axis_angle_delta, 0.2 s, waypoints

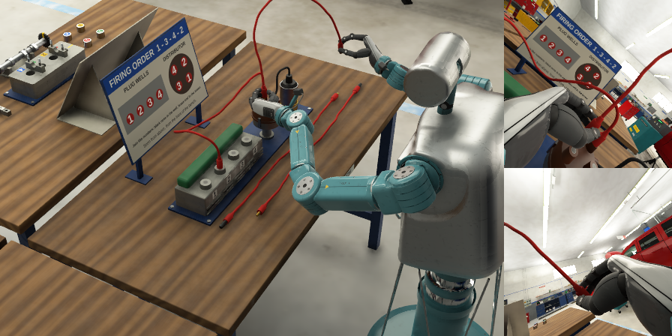R 585 -450 1033, 95 30 -11, 31 -77 55, 11, tips 16 34 124, 23 60 126, 7 60 125. L 705 -124 995, 49 -86 -12, -86 -50 6, 12, tips 16 -33 124, 24 -60 126, 7 -60 125. Base. Camera -290 1657 2339, 39 -67 -63, -87 -50 -1

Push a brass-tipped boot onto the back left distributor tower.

right position: -0.2 -0.3 0.4; rotation: -0.67 -0.74 -0.11 2.6; gripper: 0.0; thumb: 0.4 2.6 -1.1; index: -0.1 -1.5 -0.6; middle: -0.1 -1.2 -0.6
left position: 2.9 0.3 -0.2; rotation: -0.08 -1.00 0.06 3.6; gripper: 0.1; thumb: 0.2 -2.6 -1.0; index: -0.3 1.4 -0.6; middle: -0.1 1.3 -0.6
base: 0.0 0.1 0.0
